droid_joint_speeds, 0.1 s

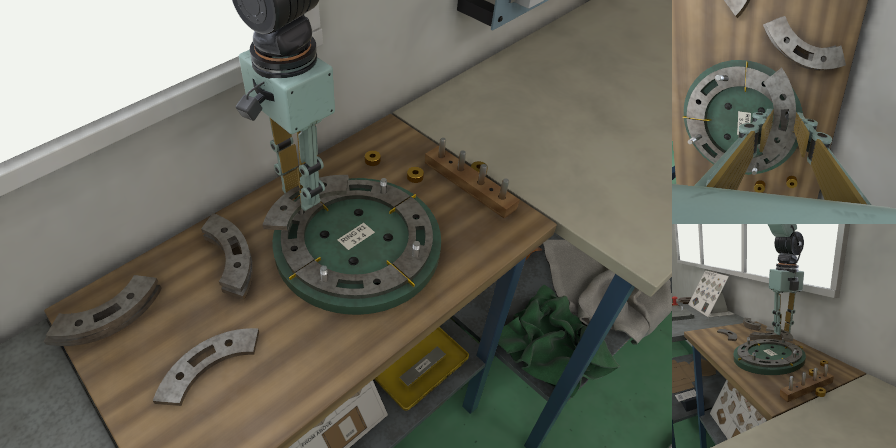R joints 80 45 97 1 38 101, 182 -801 922, 1 1 -100, -3 -100 -1, 41. Torso joints 150. Base. Camera 554 -224 1585, -41 -53 -74, -76 65 -5

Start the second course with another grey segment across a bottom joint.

[0.14, 0.04, -0.06, 0.01, 0.02, -0.15, 0.82, 0.000, 0.000, 0.000, 0.00]
